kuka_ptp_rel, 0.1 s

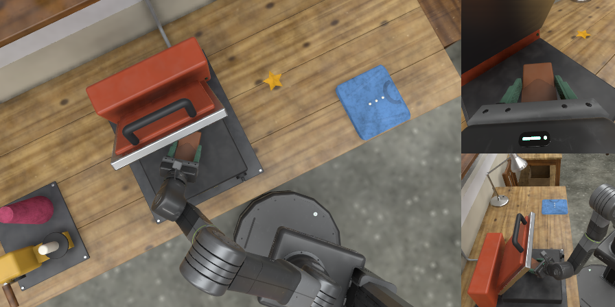R joints 12 50 103 -88 49 -34, 546 -279 122, 10 -79 -60, -99 -13 0, 69. Torso joints 531. Camera 364 -219 1281, 4 -7 -100, -95 -32 -1

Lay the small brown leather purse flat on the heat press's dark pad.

PTP_REL {A1 -0.30, A2 0.29, A3 -0.25, A4 -0.26, A5 0.14, A6 0.07}
GRIP(59.0)
